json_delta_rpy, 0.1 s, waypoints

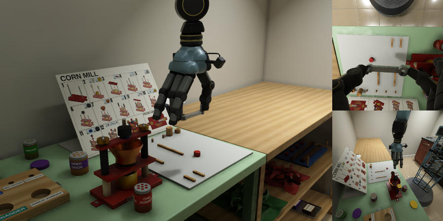R 567 -240 197, -1 -3 -100, 40 91 -3, 89, tips 0 -58 176, 30 104 172, 0 54 178, -30 105 171. Camera 320 546 431, 37 -89 -28, -92 -38 -1

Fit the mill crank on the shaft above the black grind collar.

{"arm": {"position": {"x": 60.1, "y": 68.1, "z": 37.8}, "rotation": {"roll": 0.1, "pitch": 0.2, "yaw": 0.0}, "grip": 0.48, "thumb": {"thumb_x": 0.0, "thumb_y": 16.1, "thumb_z": -1.0}, "index": {"index_x": 0.0, "index_y": -7.7, "index_z": 3.5}, "middle": {"middle_x": 0.0, "middle_y": -25.1, "middle_z": -3.0}, "ring": {"ring_x": 0.0, "ring_y": -8.5, "ring_z": 4.1}}}
